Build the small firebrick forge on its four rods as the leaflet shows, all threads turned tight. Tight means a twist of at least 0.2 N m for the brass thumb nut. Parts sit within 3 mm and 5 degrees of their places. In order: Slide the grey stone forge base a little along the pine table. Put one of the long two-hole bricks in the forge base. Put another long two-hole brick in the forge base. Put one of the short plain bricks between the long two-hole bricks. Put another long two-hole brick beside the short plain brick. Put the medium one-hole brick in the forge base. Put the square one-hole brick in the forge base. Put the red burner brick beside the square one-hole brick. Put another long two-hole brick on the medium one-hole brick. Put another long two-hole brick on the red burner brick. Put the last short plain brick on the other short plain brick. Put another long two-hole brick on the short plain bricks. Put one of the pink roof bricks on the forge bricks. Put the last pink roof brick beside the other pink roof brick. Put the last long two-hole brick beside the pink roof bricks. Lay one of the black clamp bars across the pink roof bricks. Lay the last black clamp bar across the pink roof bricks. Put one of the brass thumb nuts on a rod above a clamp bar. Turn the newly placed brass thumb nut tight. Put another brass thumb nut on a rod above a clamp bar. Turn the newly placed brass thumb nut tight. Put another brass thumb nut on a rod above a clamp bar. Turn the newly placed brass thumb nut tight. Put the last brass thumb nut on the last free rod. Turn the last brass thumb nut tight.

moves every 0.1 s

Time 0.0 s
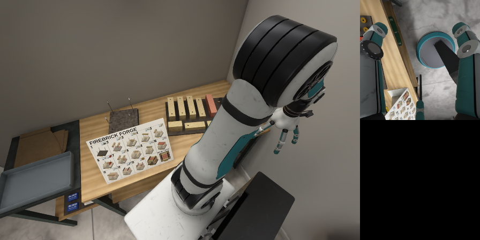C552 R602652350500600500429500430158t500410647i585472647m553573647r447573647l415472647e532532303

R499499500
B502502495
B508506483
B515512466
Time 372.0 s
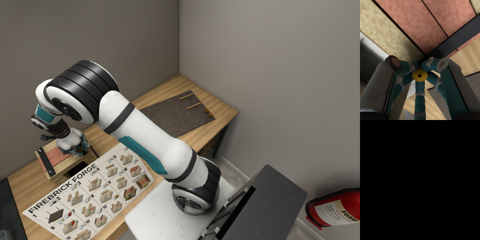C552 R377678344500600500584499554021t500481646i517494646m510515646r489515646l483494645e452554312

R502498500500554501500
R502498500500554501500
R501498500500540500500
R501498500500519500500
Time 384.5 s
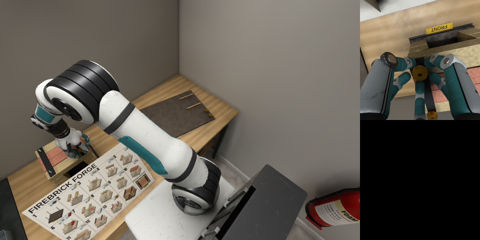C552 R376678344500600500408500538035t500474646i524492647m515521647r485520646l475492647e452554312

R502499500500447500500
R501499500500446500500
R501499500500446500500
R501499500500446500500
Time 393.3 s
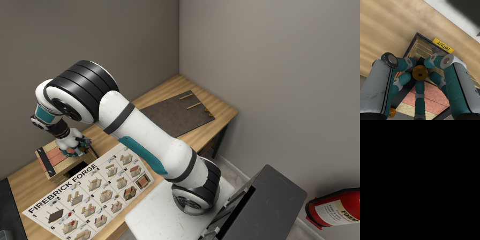C552 R376678344500600500411500454036t500475646i524492647m516521647r484521647l476492647e452554312

R501498500499446500500
R501499500500446500500
R502499500500446500500
R502499500500447500500
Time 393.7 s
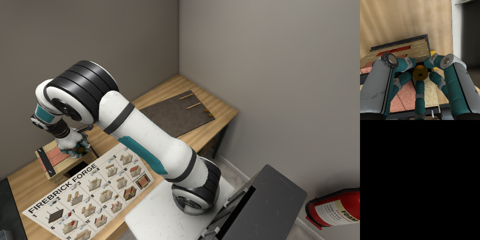C552 R376678344501600500471500404036t500475646i524492647m516521647r484521647l476492647e452554312

R502499500500447501500
R502499500500446501500
R501499500500446500500
R501498500500446500500
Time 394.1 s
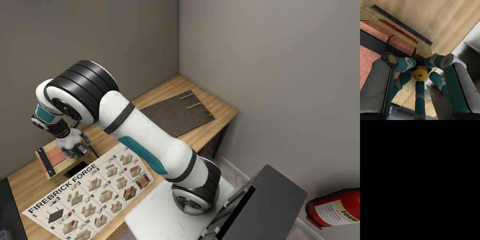C552 R376678344500600500547500412036t500475646i524492647m516521647r484521647l476492647e452554312

R501499500500446500500
R502499500500460500500
R502499500500482500500
hold
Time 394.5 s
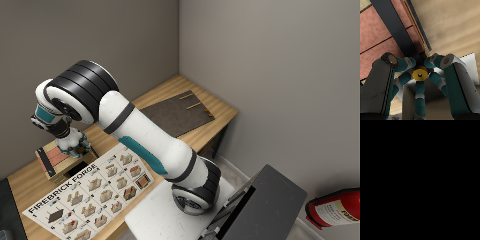C552 R376678344500600500582500442036t500475646i524492647m516521647r484521647l476492647e452554312

hold
R501499500500500500500
Rm499499500
Rt500503500i497501500m497497500r502497500l504501500
Rt500505500i495501500m496496500r503496500l505501500
Rm496495500r503496500l505501500
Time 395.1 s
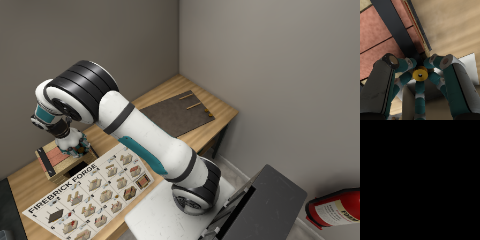C552 R376678344500600500582500442031t500477646i522493647m514519647r486520647l478493647e452554312

R502499500500501501500t500505500i495501500m496495500r503496500l505502500
Rt500505500i495502500m499498499r503496500l505502500
R501498500500502500500t500501500i498501499m498497498r502498499l502501499
R501499500500515500500t500505497i493503496m494492495r505494496l508503495
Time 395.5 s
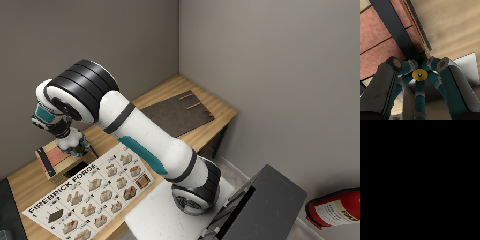C552 R376678344500600500581500441024t500481647i518494647m512516647r488516647l481494648e452554312

R501499500500535500500t500508494i488504492m490487491r508489492l513504491
R501498500500549500500t500509494m489487491l513504492
R501498500500553500500t500509495i487504492m489486491r507488492l514504492
R501497500500553501500t500511494i484505491m488484489r509486491l516505491
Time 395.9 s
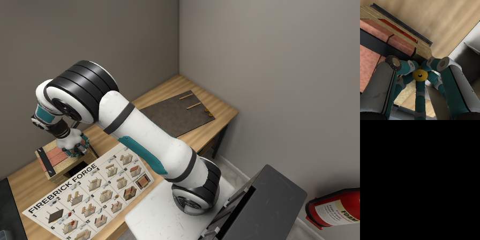C552 R376678344501600500531500405021t500482645i517494645m512515646r490515646l483494646e452554312

R501497500500553501500t500512493i483506489m486483487r510485489l518506489
R501497500500553500500
R501497500500553500500r509485490
R501497500501553500500
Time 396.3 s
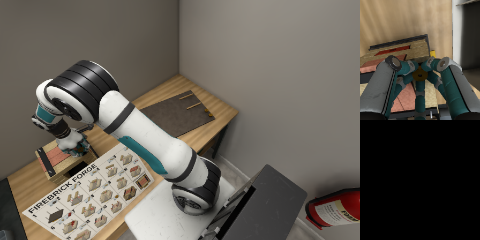C552 R377678344500600500455500411020t500482645i517494645m511515646r490515645l483494645e452554312

R501497500501553500500
R501497500500554500500
R501497500500554500500
R501497500500553500500
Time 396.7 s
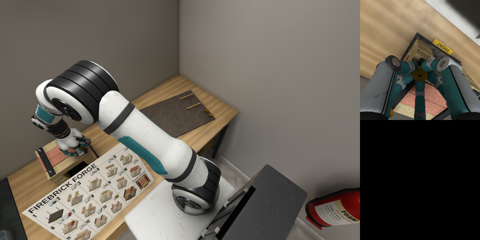C552 R377678344500600500405500469020t500481645i517494645m511515646r490514645l483494645e452554312

R501497500500553501500
R501497500500553501500
R501497500500553500500
R501497500500553500500t500509495i489505493m491488492r505490494l512505493
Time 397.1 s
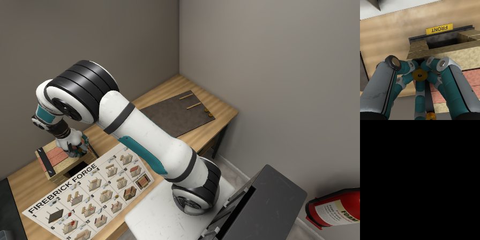C552 R376678344500600500411500545021t500481645i516493645m511514646r490515645l483494645e452554312

R501497500500553500500m490488492l513504493
R501497500500554500500t500511494i487508492m488487490r505487492l516503491
R501497500500554500500t500513493i485511490m485487488r505483490l519501489
R502497500500553500500i486512490r505482490l520500489
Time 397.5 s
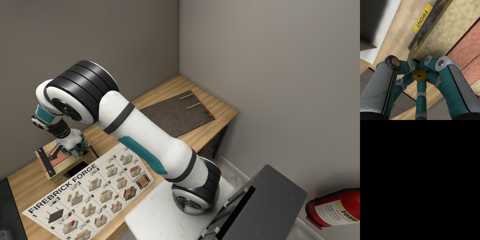C552 R376678344500600500459500591020t500482645i515491645m513512646r492517645l482497646e452554312

R502497500501553500500i487513490m484488489r504481490l521499488
R502497500501554500500r503481490l521498488
R501497500500554501500i488515490m483489489r502480490l521496488
R501496500500554501500i488516491m482490489r500479490l522495489
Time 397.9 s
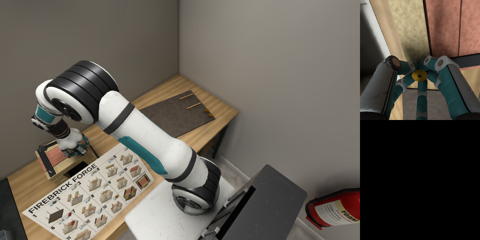C552 R377678344500600500544500590020t500482645i514490644m514511645r494518645l482499645e452554312

R501496500500554500500i489518491m481491490r499478490l522493489
R501496500500555500500m480492489l522492488
R501497500500547500500i490520490m479493489r498476489l523489488
R501497501501527501500i490522489m476494488r502479489l523487488
